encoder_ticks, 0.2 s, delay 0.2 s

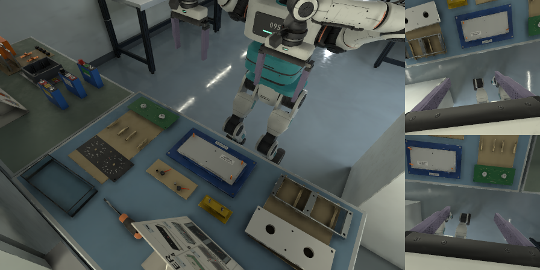R joints 135 32 -114 83 126 -97 45, 470 -191 294, 0 0 -100, 0 -100 0, 128. L joints 130 33 -108 87 -57 97 -129, 461 175 281, 0 0 -100, 0 -100 0, 128. Torso joints 298. Base. Camera 1085 364 748, -51 -41 -76, -63 78 1
3580,2411,748,2990,3484,944,2560,128,3532,2421,821,3034,1398,3156,577,128,298,0,0,2048

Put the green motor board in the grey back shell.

3577,2411,747,2986,3482,944,2556,128,3527,2415,820,3024,1397,3157,573,128,298,9,0,2062
